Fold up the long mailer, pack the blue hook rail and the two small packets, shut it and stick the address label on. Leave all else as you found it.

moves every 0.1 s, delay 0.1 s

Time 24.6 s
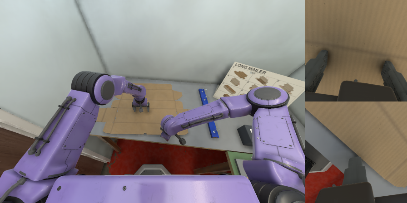C553 R518669305504599512547487587000e590576302 L477676357500600500600500497094e456560304 E500553

R449508494498466498500
R444511498498469499500e450515515 Le501505502
R448514502498476499500e453519511
R458513504498483500500
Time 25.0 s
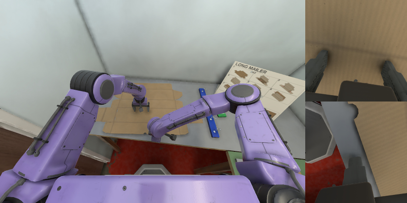C553 R500672303502599511511489599000e574580308 L477676357500600500600500497094e456560304 E500553

R476512505499491501500
R489511505
R498508506
R500504506
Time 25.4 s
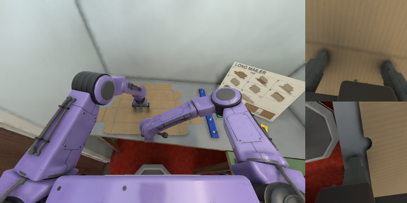C553 R494676304501599510503490599000e568584308 L477677357500600500600500497094e456560304 E500553

R500501509
R500500512500500500500
R501498511
R500495507
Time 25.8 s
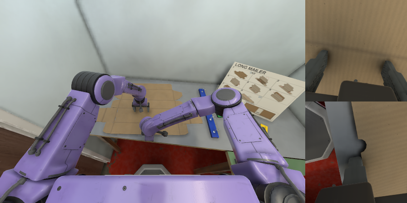C553 R494676307500599510503490599000e568584308 L477677357500600500600500497094e456560304 E500553

R500490506
R500486507e504492500
R500483509e504490500
R501481511e504489500
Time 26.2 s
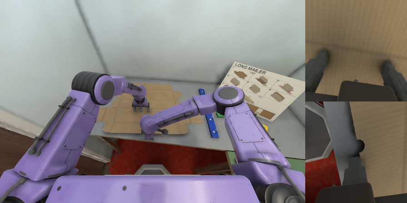C553 R494672308500600510503490599000e569581308 L477676357500600500600500497094e456560304 E500553

R501480514e504489499
R501479516e506488499
R501480518e504488499
R501480520e504489499
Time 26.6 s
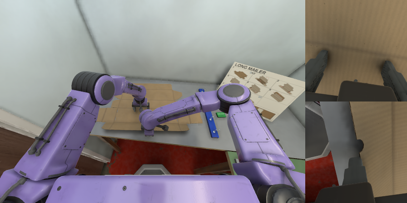C553 R494665311500600510502490599000e571578308 L477677357500600500600500497094e456561304 E500553

R501483522e503492499
R501486521e504494499
R500491516
hold
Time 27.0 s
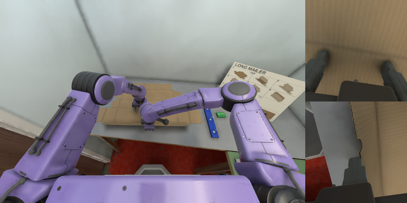C553 R494660317500599510502490599000e572575308 L477677357500600500600500497094e456560304 E500553

hold
R500500504
hold
R500501501
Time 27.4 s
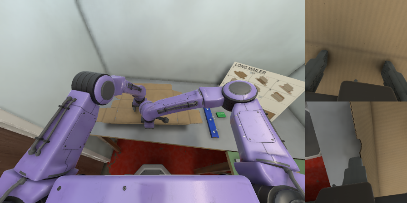C553 R494659317500599510502490599000e572575308 L477677357500600500600500497094e456560304 E500553

R502501487501500500500
R505504472503500500500e501496499
R513515464506500500500e503501499
R521530466508500500500e505510499
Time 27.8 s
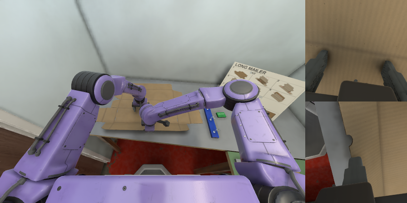C553 R496660310500599514502486599000e573573307 L477676357500600500600500497094e456560304 E500553

R529541478509500499500e510517500
R531542490508500500500
R524529499506500500500
R513516501
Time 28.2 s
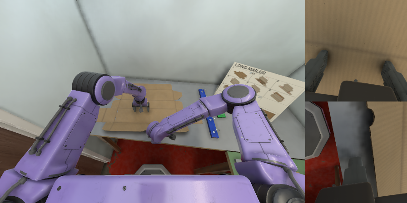C553 R506675304501597524503476597000e577580307 L477677357500600500600500497094e456561304 E500553

hold
hold
hold
R500495509502500500500
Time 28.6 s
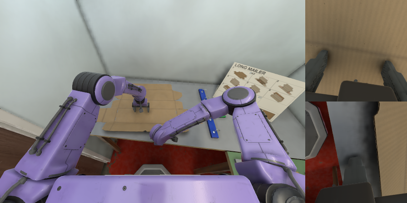C553 R507676304501597525502475597000e578581307 L477677357500600500600500497094e456561304 E500553

R500490516504500500500
R500481521507500500500
R500475522509500499500e501484499
R500470526510500499500
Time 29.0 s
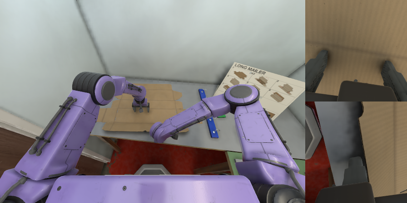C553 R507670309501595531502469595000e578577306 L477677357500600500600500497094e456561304 E500553

R500471533509500499500
R500476542508500500500
R501484548507500500500e508493497
R501494551e508502498
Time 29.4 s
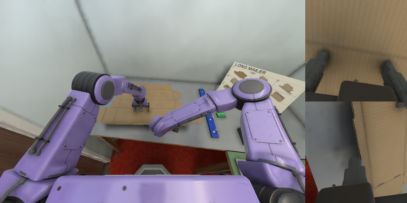C553 R507660321501591540502460591000e580570306 L477676357500600500600500497094e456560305 E500553

R502502552e506508499
R502513549498500500500
R502519544494501500500
R502525536489501500500
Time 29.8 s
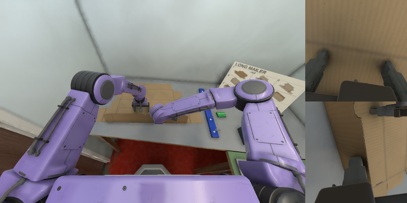C553 R507661337501592540502460592000e581573306 L477676357500600500600500497094e456560304 E500553

R501527529486500500500
R501524520485500500500
R501519513485500500500
R501515510488501500500
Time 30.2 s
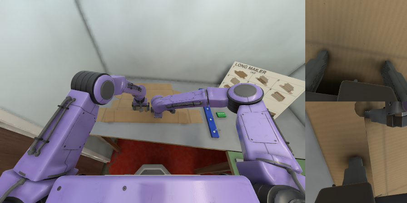C553 R507667344501597523502477597000e578577307 L477676358500600501600500497094e456560305 E500553

R501513508492501500500
R501508504499501500500e501507500 Le501504502
R501501500504501500500
R501493494508500500500
